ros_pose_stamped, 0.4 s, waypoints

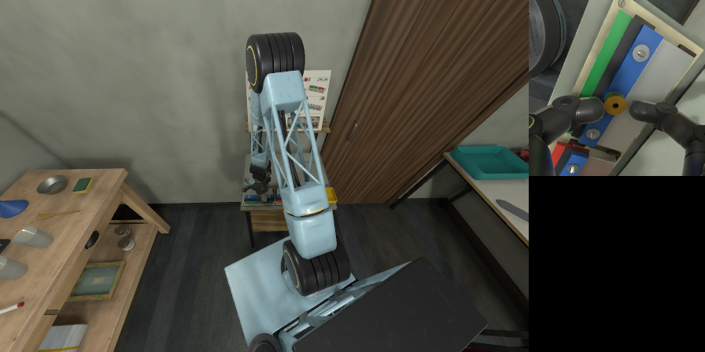R 537 -46 48, 11 0 -99, 99 3 11, 25, tips 0 -25 158, 30 125 157, 0 23 160, -30 124 157. Camera 9 171 936, 57 -27 -78, -43 -90 0
pose: {position: {x: 0.5366, y: -0.0458, z: 0.0484}, orientation: {x: 0.696, y: 0.716, z: 0.039, w: 0.037}}
gripper: {position: 0.0248}
thumb: {thumb_x: 0.0000, thumb_y: -0.0253, thumb_z: 0.1580}
index: {index_x: 0.0303, index_y: 0.1249, index_z: 0.1568}
middle: {middle_x: 0.0000, middle_y: 0.0228, middle_z: 0.1603}
ring: {ring_x: -0.0303, ring_y: 0.1243, ring_z: 0.1572}

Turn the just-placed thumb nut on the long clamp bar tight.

pose: {position: {x: 0.5373, y: -0.0458, z: 0.0485}, orientation: {x: 0.365, y: 0.929, z: 0.054, w: 0.020}}
thumb: {thumb_x: 0.0000, thumb_y: -0.0247, thumb_z: 0.1580}
index: {index_x: 0.0303, index_y: 0.1242, index_z: 0.1574}
middle: {middle_x: 0.0000, middle_y: 0.0231, middle_z: 0.1602}
ring: {ring_x: -0.0303, ring_y: 0.1246, ring_z: 0.1570}
